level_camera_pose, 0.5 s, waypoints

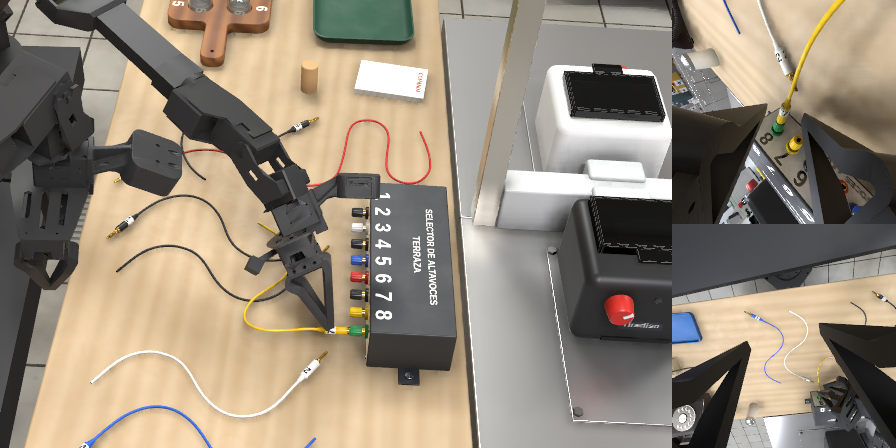R -220 745 686, -7 100 2, -10 -3 99, 66. L 44 924 773, 44 69 -58, 3 63 78, 34. Camera 968, 4 71 70, 100 -6 0
R445686422493600502490497599066 L511731443544569442503563578034

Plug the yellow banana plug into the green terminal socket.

R445686421493600502490497599066 L502718448545568442502564577034
